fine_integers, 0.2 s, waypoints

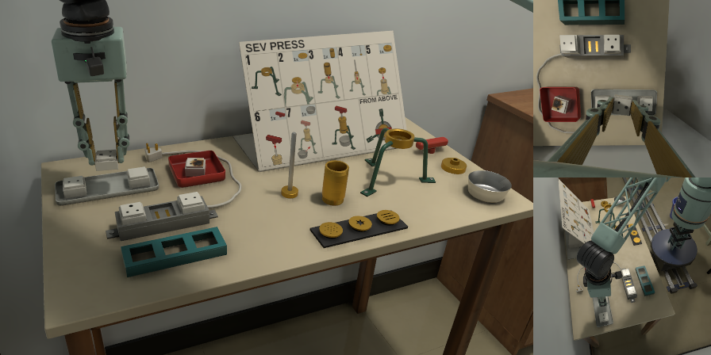R 854 643 100, 1 0 -100, 14 99 0, 42. Camera -90 677 589, 79 -33 -52, -36 -93 4
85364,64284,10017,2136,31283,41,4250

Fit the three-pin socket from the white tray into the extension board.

82082,62537,10162,6789,30674,-41,3281
